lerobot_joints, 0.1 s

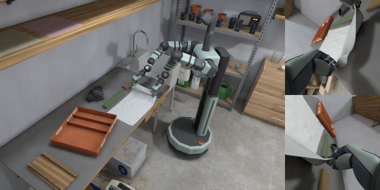R joints 91 13 63 69 18 23 -76, 682 -4 936, 38 -2 -92, 77 56 30, 0, tips 14 41 102, 19 46 105, 3 40 106, -11 38 102. L joints 114 -6 39 106 66 15 52, 496 115 912, 6 6 -100, -82 -57 -8, 0, tips 13 -36 103, 17 -49 106, 2 -47 105, -10 -44 103. Torso joints 786. Base. Camera 753 1540 2039, -8 -78 -62, -100 8 3
{"right_j1.pos": 91.0, "right_j2.pos": 12.7, "right_j3.pos": 63.2, "right_j4.pos": 69.2, "right_j5.pos": 18.2, "right_j6.pos": 22.8, "right_j7.pos": -75.9, "right_grip.pos": 0, "right_thumb_x.pos": 14.1, "right_thumb_y.pos": 41.1, "right_thumb_z.pos": 101.9, "right_index_x.pos": 18.7, "right_index_y.pos": 46.0, "right_index_z.pos": 105.0, "right_middle_x.pos": 2.9, "right_middle_y.pos": 39.9, "right_middle_z.pos": 106.2, "right_ring_x.pos": -10.5, "right_ring_y.pos": 38.1, "right_ring_z.pos": 101.8, "left_j1.pos": 114.2, "left_j2.pos": -6.5, "left_j3.pos": 39.2, "left_j4.pos": 105.5, "left_j5.pos": 66.4, "left_j6.pos": 15.0, "left_j7.pos": 52.0, "left_grip.pos": 0, "left_thumb_x.pos": 12.9, "left_thumb_y.pos": -36.5, "left_thumb_z.pos": 102.9, "left_index_x.pos": 16.8, "left_index_y.pos": -49.2, "left_index_z.pos": 105.5, "left_middle_x.pos": 2.1, "left_middle_y.pos": -47.3, "left_middle_z.pos": 104.5, "left_ring_x.pos": -10.4, "left_ring_y.pos": -44.4, "left_ring_z.pos": 102.7, "t1.pos": 785.5, "forward.pos": 0.0, "left.pos": 0.0, "turn_left.pos": 0.0}

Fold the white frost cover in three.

{"right_j1.pos": 90.9, "right_j2.pos": 12.5, "right_j3.pos": 63.2, "right_j4.pos": 68.9, "right_j5.pos": 18.3, "right_j6.pos": 22.6, "right_j7.pos": -76.0, "right_grip.pos": 0, "right_thumb_x.pos": 18.1, "right_thumb_y.pos": 68.1, "right_thumb_z.pos": 83.7, "right_index_x.pos": 16.2, "right_index_y.pos": 27.0, "right_index_z.pos": 95.6, "right_middle_x.pos": 4.9, "right_middle_y.pos": 26.9, "right_middle_z.pos": 98.2, "right_ring_x.pos": -10.5, "right_ring_y.pos": 38.0, "right_ring_z.pos": 101.9, "left_j1.pos": 114.2, "left_j2.pos": -6.4, "left_j3.pos": 39.1, "left_j4.pos": 105.4, "left_j5.pos": 66.3, "left_j6.pos": 15.0, "left_j7.pos": 51.8, "left_grip.pos": 0, "left_thumb_x.pos": 18.1, "left_thumb_y.pos": -67.3, "left_thumb_z.pos": 83.8, "left_index_x.pos": 16.7, "left_index_y.pos": -27.0, "left_index_z.pos": 95.2, "left_middle_x.pos": 4.0, "left_middle_y.pos": -38.4, "left_middle_z.pos": 100.3, "left_ring_x.pos": -10.1, "left_ring_y.pos": -42.7, "left_ring_z.pos": 101.9, "t1.pos": 785.5, "forward.pos": 1.4, "left.pos": 1.5, "turn_left.pos": 0.0}
